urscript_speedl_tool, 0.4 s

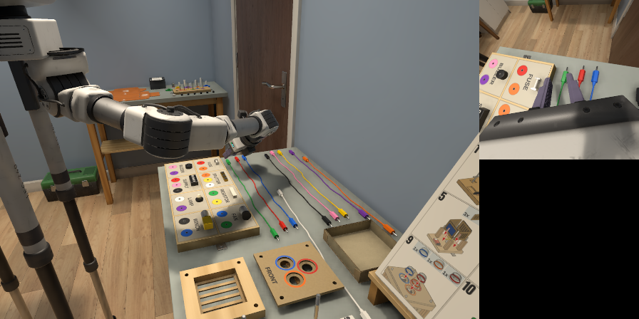R -44 433 973, -51 67 54, 74 1 67, 29. Base. Camera 1285, -1 43 90, 100 3 0

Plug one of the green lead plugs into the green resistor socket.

speedl(in_tool([-0.014, 0.014, 0.033, -0.16, 0.16, 0.13]), a=5)
rq_move(188)
set_base([0.000, 0.000, 0.000])
